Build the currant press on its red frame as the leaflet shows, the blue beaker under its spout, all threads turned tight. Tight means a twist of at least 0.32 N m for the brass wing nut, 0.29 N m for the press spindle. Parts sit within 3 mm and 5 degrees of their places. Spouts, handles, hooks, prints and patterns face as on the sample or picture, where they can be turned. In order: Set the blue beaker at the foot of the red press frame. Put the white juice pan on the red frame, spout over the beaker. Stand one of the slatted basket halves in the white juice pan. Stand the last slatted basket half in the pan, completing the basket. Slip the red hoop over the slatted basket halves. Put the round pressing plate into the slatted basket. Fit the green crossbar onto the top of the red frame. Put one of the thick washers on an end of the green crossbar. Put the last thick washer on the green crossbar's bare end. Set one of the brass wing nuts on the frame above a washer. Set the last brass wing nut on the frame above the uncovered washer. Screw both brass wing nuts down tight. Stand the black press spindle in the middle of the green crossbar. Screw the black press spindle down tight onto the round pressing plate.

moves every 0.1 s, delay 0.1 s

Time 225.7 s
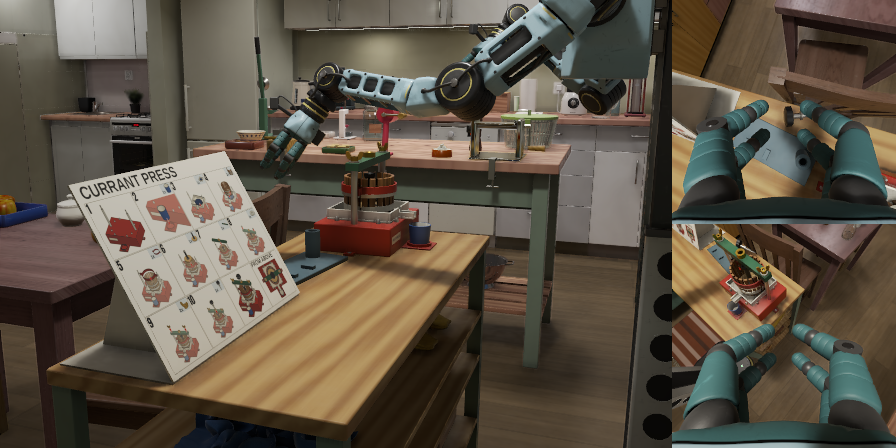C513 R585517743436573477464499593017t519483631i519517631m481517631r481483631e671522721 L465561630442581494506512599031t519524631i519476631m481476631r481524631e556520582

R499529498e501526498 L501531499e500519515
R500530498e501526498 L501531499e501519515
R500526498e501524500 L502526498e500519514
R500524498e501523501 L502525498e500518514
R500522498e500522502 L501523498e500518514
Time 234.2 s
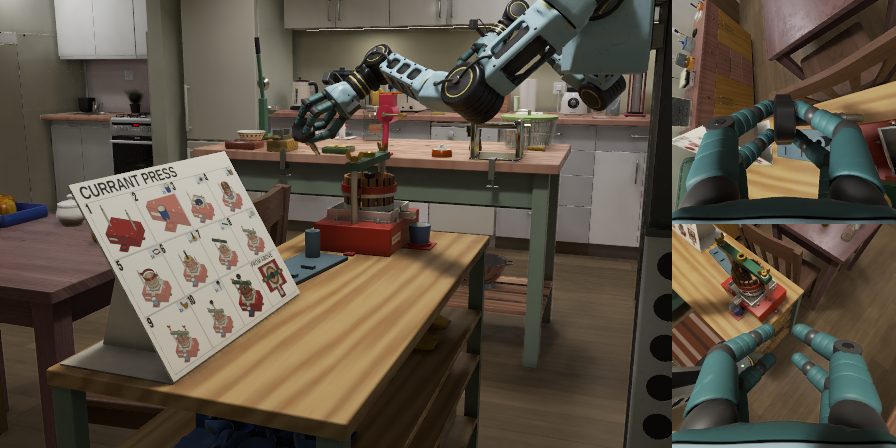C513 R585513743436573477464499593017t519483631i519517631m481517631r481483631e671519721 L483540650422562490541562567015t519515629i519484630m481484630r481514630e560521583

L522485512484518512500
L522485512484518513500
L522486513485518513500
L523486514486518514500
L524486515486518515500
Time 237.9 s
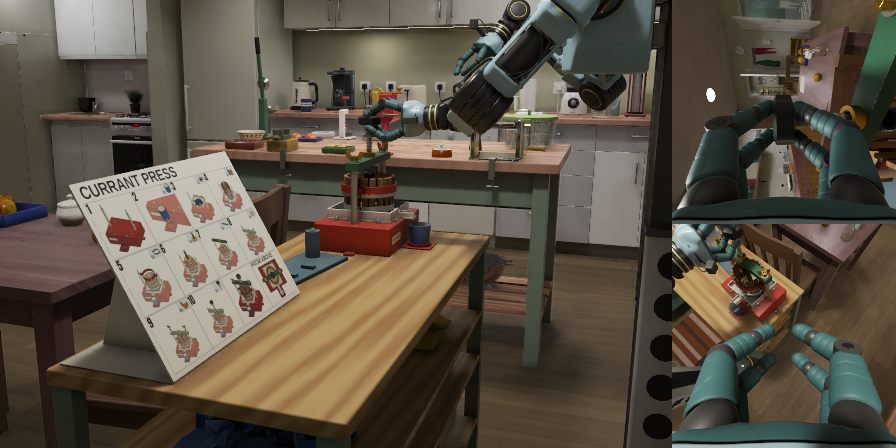C513 R585513742436573477464499593017t519483631i519517631m481517631r481483631e671519721 L520539678408508538508600499015t518515629i519484630m481484630r481513630e562525576

hold
hold
hold
hold
L500499496500503500500
L500500496500507500500
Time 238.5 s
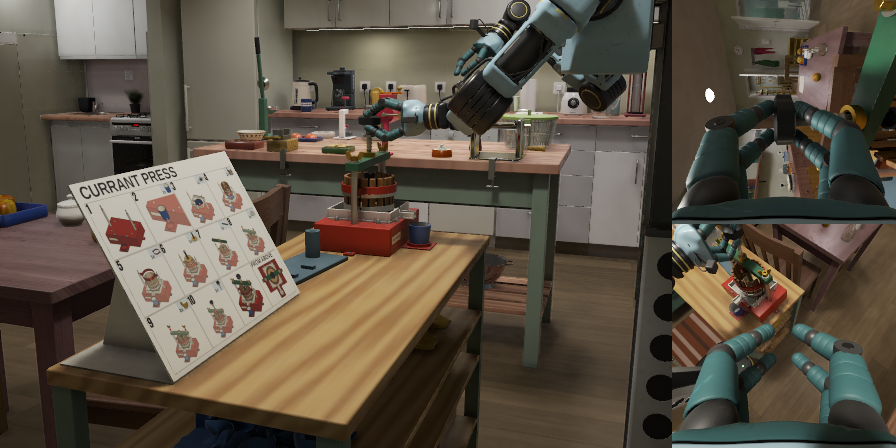C513 R585513742436573476464499593017t519483631i519517631m481517631r481483631e671519721 L520538679408509538509600498015t518515629i519485630m481484630r481514630e562525576

L498502496500513500500
R499500498 L497502495500518500500
L498502495500522500500
L498501494500523500500
L497501495500522501500e486485491
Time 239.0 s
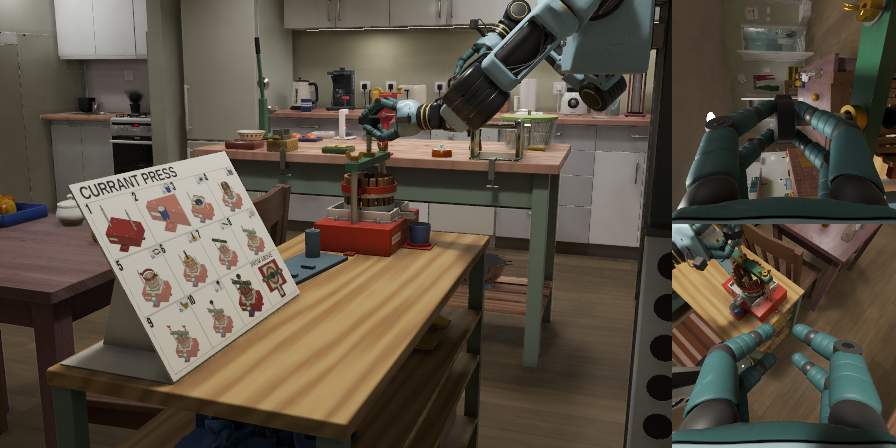C513 R585513742436573476464499593017t519483631i519517631m481517631r481483631e671519721 L519538678419509558508600496015t518516630i519485630m481484630r481514630e558523566

L497502496500521500500e487485496
L498502496500517500500e490489502
L498502496500512500500e493493507
L499501497500507500500
hold
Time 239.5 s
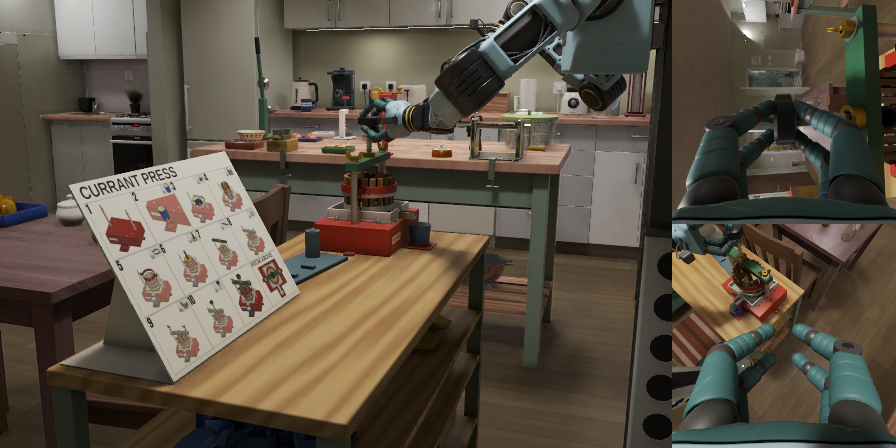C513 R585513742436573476464499593017t519483631i519517631m481517631r481483631e671519721 L519538678437509577507600494015t518516630i519485630m481484630r481514630e553516555

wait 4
L500501497500500501500
L499501497
hold
hold
Rt500488500i500512500m500512500r500488500 Lt500487495i500524488m500524488r500477489
Rt500483500i500517500m500517500r500483500 L500501497t500499500i500499500m500499500r500499500
L501501498t500502500i500498500m500498500r500502500
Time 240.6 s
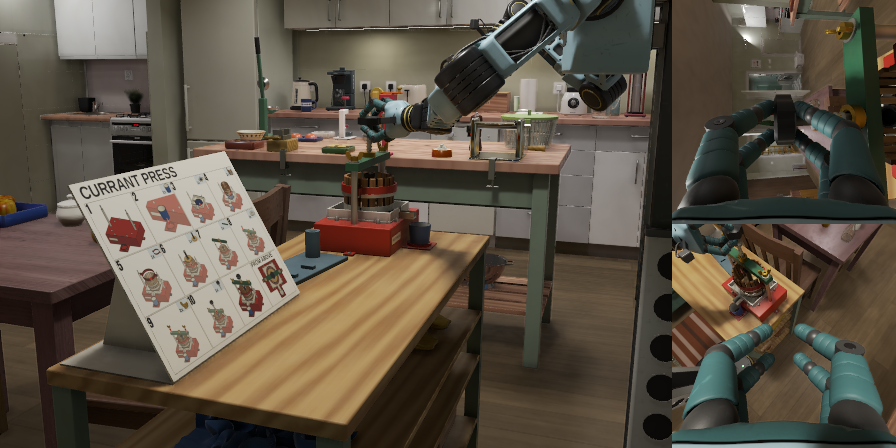C513 R586513742436573476464499593028t519477631i519522631m481522632r481478632e671519721 L519538678439510578507600493016t518516630i519484630m481484630r481515630e553516554

R498500497501499500500t500493500 L502501497t500504500i500496500m500496500r500504500
R490500493505495501500 L504501495501500500500i500497500m500497500
R480499486511489502500 L508500490
R466500477522479504500 L515499480
R456500470531470507500 L521498469t500501500i500498500m500498500r500503500
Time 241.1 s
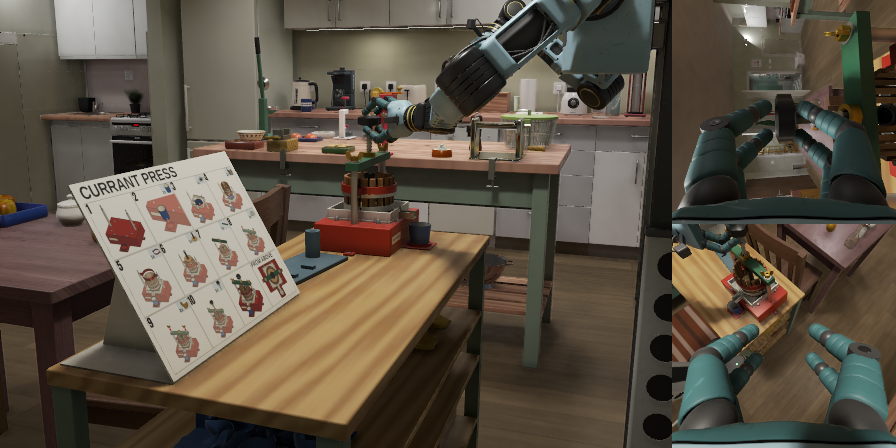C513 R581513740437574477457491590051t519467631i519533631m481533631r481467631e670518722 L521538676439509578507600494024t518520630i519480631m481480631r481519631e553516553

R454502467538462509500 L525498457501499496500r500503500e505500484
R456502467540458509500 L524496450502496492500t500502501i500498500m500498500r500504500e505497479
R460502470541456509500 L513496451503493483500t500502501
R463502473540455508500e482482515 L499497457504490476500
R466503475539455506500e480487511 L488498465505488472500i500499500m500499500
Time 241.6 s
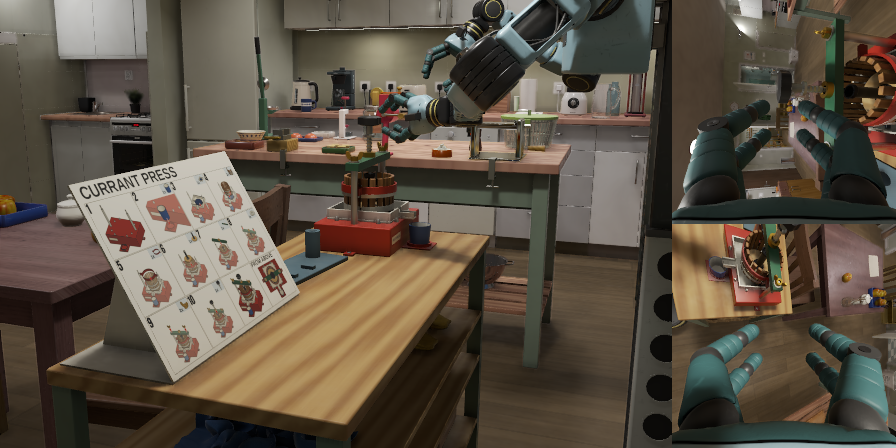C513 R563515727440578484422446531051t519467631i519534631m481534631r481466631e662508733 L529536658436516575520598496029t518522631i519478631m481477631r481523631e557513537

R468503477538454504500e478491508 L482498470505487470500t500501500
R471503478536453503500 L481498473505486470500
R473503478535453501500 L481498473506486470500
R475504479534453500500 L481498473505487471500
R476504480533452498500 L481497473505487470500
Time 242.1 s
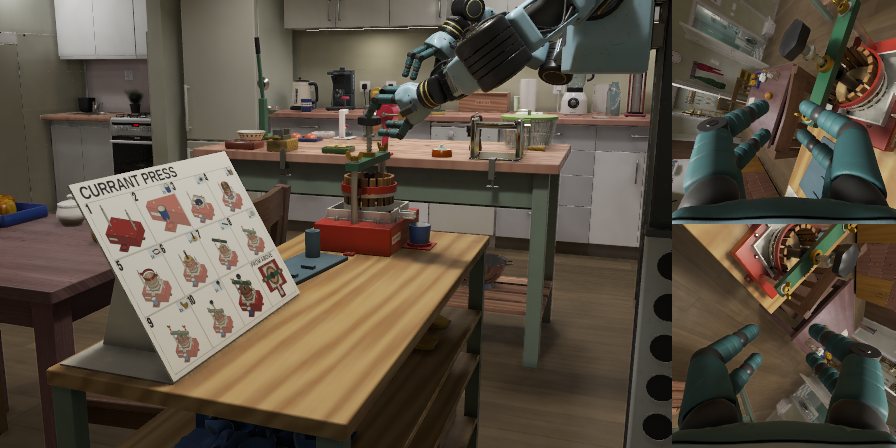C513 R551516719445583490434450444051t519467631i519534631m481534631r481466631e646503737 L522535646435541564561578511030t518524631i519477631m481477631r481523631e557505528

R477504481532451497500 L481498474505487470500
R477503481530451495500 L481498474505487470500e486489510
R476503481528450494500 L480499474505487470500e486489510
R476503480527449493500 L480499473505487469500
R477503477525448492500 L480499473505487469500
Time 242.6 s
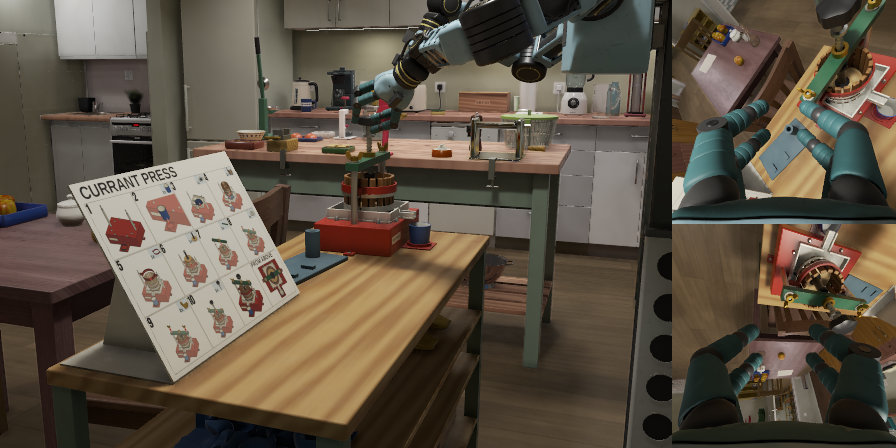C513 R540517711458590494497491400051t519467631i519534631m481534631r481466631e626501734 L513534635448564556585542531031t518524631i519477631m481477631r481523631e557496523

R479503473522447491500 L481499473505488470500
R481505470520446490500 L482498475504489473500
R481508467517445489500 L485499478504491477500
R480511464515444487500 L491500486503494485500
R477514460512444486500
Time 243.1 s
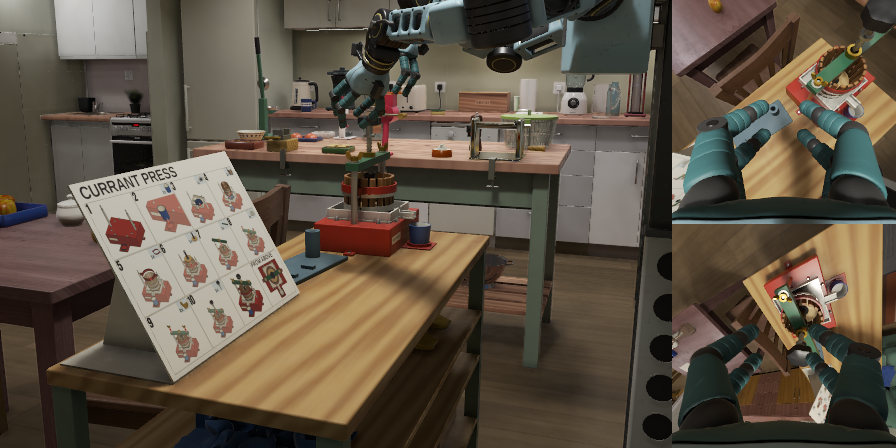C513 R531520699477597496573514433051t519467631i519534631m481534631r481466631e607495726 L505532624468578554588504548031t518524631i519477631m481477631r481523631e557491520

R473517457510446486500
R472519455507450488500e469481469
R475517461504461491500e479484475
R480513471502473495500e488490484
R488508483501485498500e498498497
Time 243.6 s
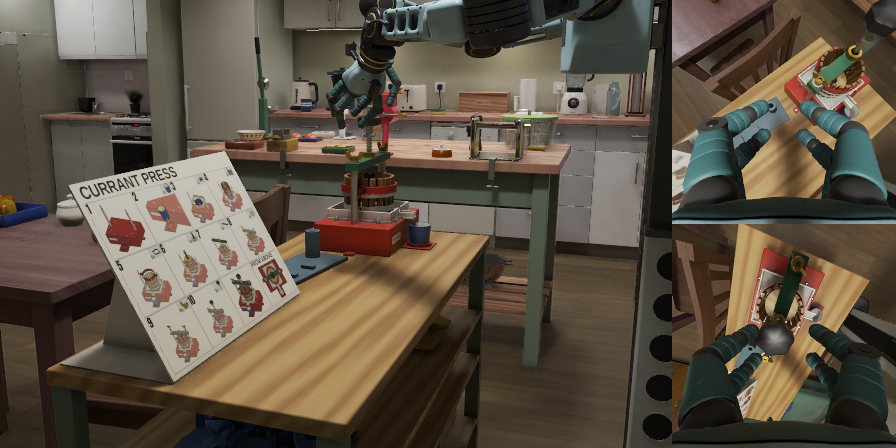C513 R521527682499600500600501502051t519467631i519534631m481534631r481466631e589487707 L505533624469579553587500549031t518524631i519477631m481477631r481523631e557491520

Re505501509 L501501498
hold
hold
hold
R497510499500502500500
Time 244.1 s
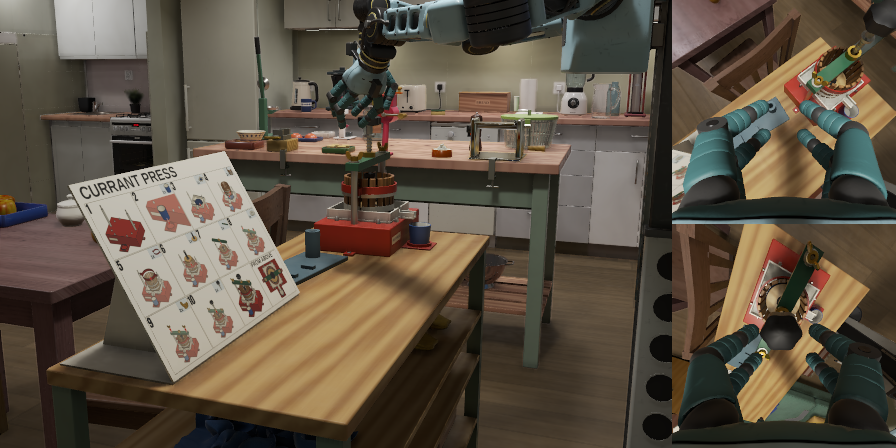C513 R519528680500600500599500511051t519467631i519534631m481534631r481466631e586485702 L505532624469579553587501549031t518524631i519477631m481477631r481523631e557490520

R496519499
R496525499499502500500
R498523499
R499516499500501501500
hold
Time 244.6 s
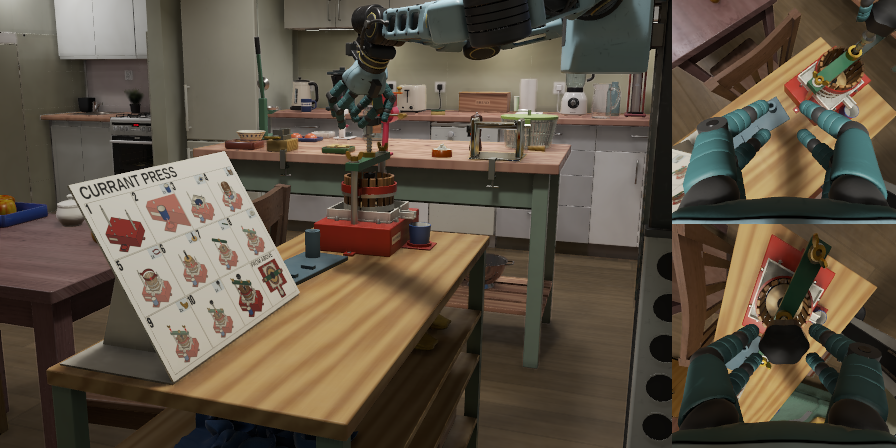C513 R518536680500600500600500509051t519467631i519534631m481534631r481466631e586488702 L505532624469579553587500549031t518524631i519477631m481477631r481523631e557490520

hold
hold
R499501498500502500500t500505500i500495500m500495500r500505500
R499501498500504500500
R499501499500507500500t500505500i500495500m500495500r500505500
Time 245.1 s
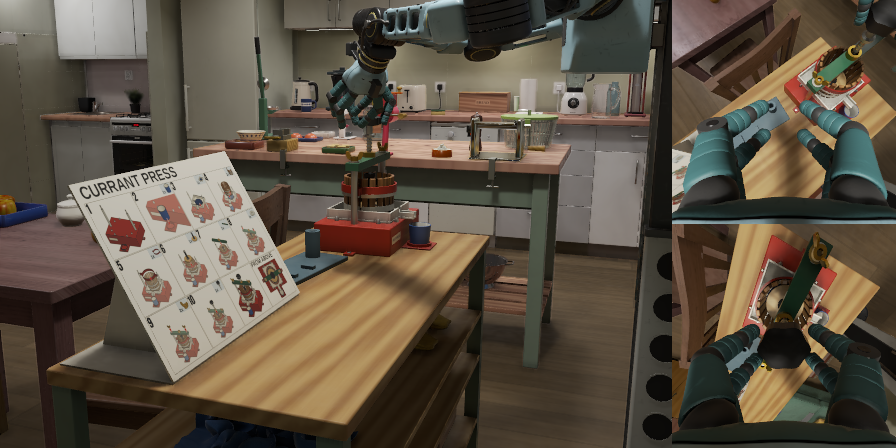C513 R518537680499600500600501508047t519469631i519532631m481532631r481468631e587489702 L505532624469579553587501549031t518524631i519477631m481477631r481523631e557490520

R499501498500512499500t500505500i500495500m500495500r500505500
R499501498500530499500t500505500i500495500m500494500r500506500
R499501498500549500500t500501500i500495500m500494500r500506500
R499502498500562500500t500505498i500493498m500493498r500507498
R499502498500566500500t500514496i500480494m500479493r500520493
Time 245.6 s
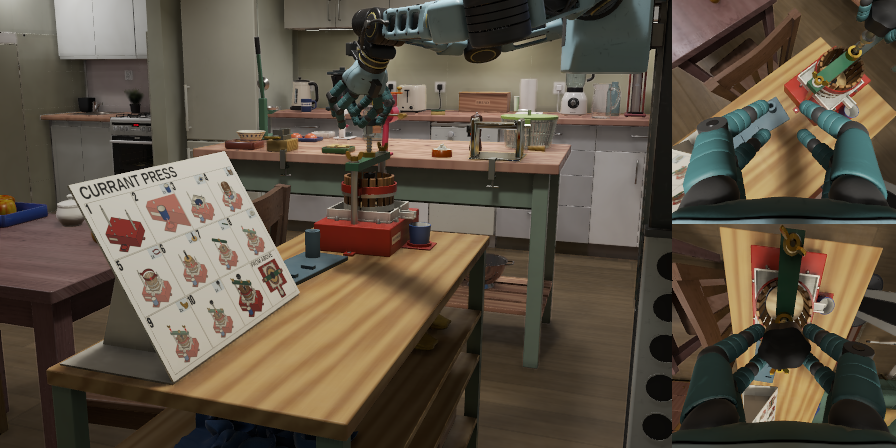C513 R518537680500600500594500465039t519473631i519527631m481527632r481473632e587490701 L505532624469579553587501549031t518524631i519477631m481477631r481523631e557490520

R499502498500567500500t500523492i500468487m500467486r500532486
R499501498500567500500t500524491i500465484m500465484r500535484e509508514
R499501498500567500500
R499501498500567500500
R499501498500567500500
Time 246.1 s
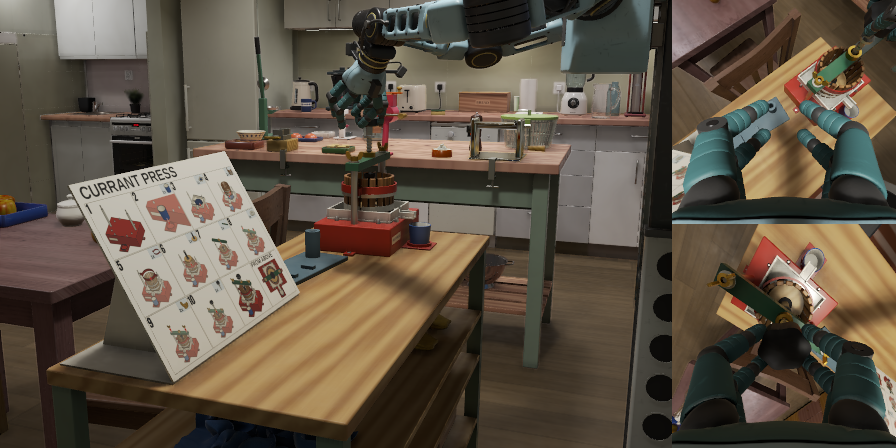C513 R518538680500600500518500402034t519476630i519525631m481525631r481475631e587493700 L505532624469579553587500549031t518524631i519477631m481477631r481523631e557490520

R499501498500567500500t499522492
R499501498500567500500
R499501498500568500500
R499501498500568500500
R499501498500567499500e508509511
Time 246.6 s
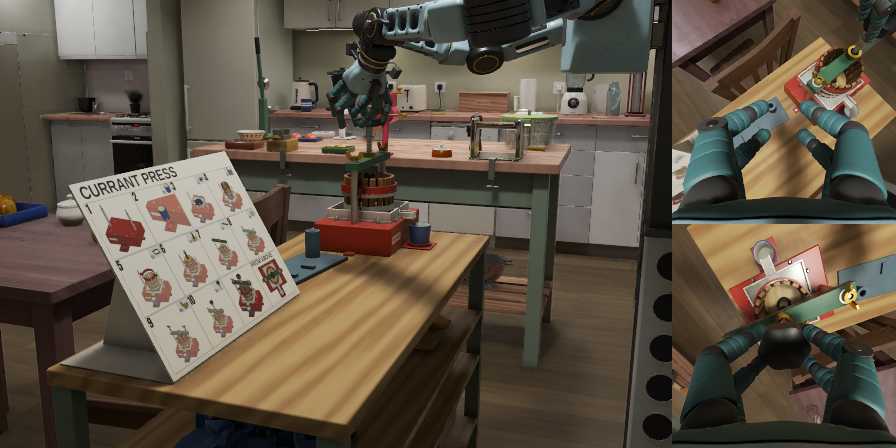C513 R518538680500600500424500435034t519475630i519525631m481525631r481475631e587496697 L505532624469579553587501549031t518524631i519477631m481477631r481523631e557490520

R499501498500567500500
R499501498500567500500
R499501498500567500500
R499501498500567500500
R499501498500567500500
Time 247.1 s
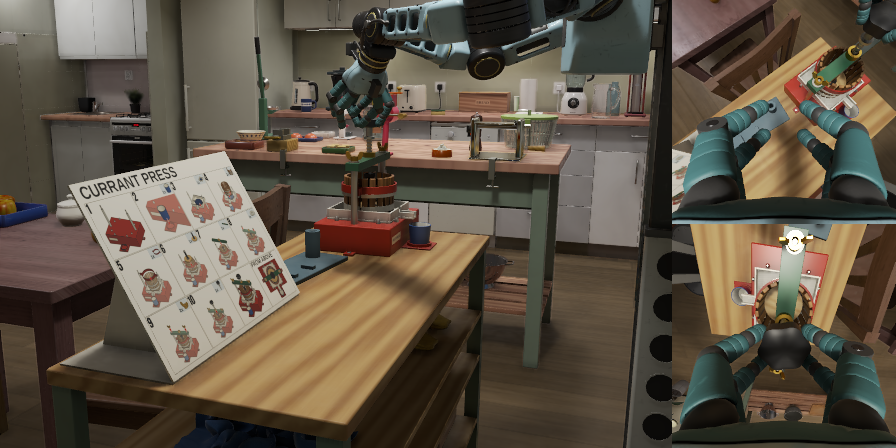C513 R518538680500600500406500533034t519475630i519525631m481525631r481475631e587500695 L505532624469579553587501549031t518524631i519477631m481477631r481523631e557491520

R499501498500567500500
R499501498500567500500
R499501498500567500500
R499501498500568500500e508510506
R499501498500568500500
